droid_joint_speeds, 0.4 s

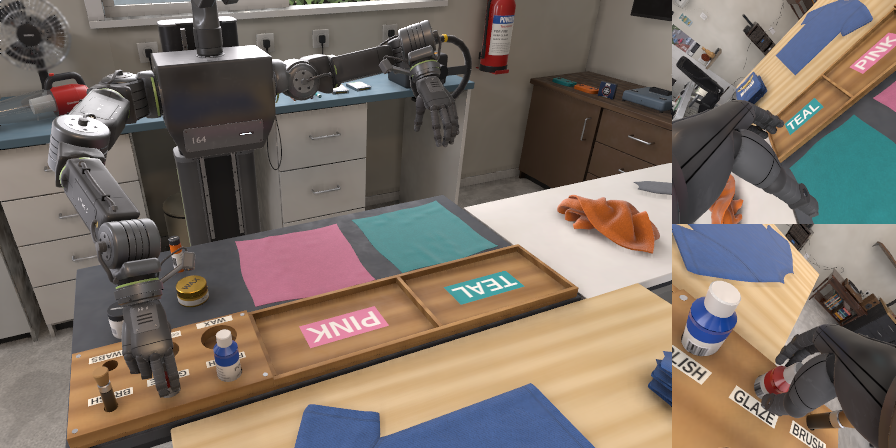R joints 91 22 -112 42 91 -42 26, 746 -221 59, 0 0 -100, 100 1 0, 36, tips 13 15 105, 20 63 105, 5 63 105, -8 34 51, -18 33 46. L joints 7 96 14 119 87 -73 32, 446 381 246, 0 0 -100, -100 0 0, 81, tips 13 10 103, 18 -89 104, 3 -90 105, -11 -90 102, -24 -88 86. Torso joints 638. Base. Camera 1345 -188 618, -81 32 -49, 37 93 -1

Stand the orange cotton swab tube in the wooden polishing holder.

[0.03, 0.00, 0.00, 0.00, 0.02, -0.03, -0.01, 0.55, 0.000, 0.000, 0.000, 0.000, 0.000, 0.000, 0.003, 0.000, 0.000, 0.000, -0.001, 0.007, 0.001, 0.000, 0.007, 0.00, 0.00, 0.00, 0.00, 0.00, 0.00, 0.00, 0.00, 0.000, 0.000, 0.000, 0.000, 0.000, 0.000, 0.000, 0.000, 0.000, 0.000, 0.000, 0.000, 0.000, 0.000, 0.000, 0.001, 0.000, 0.000, 0.000]
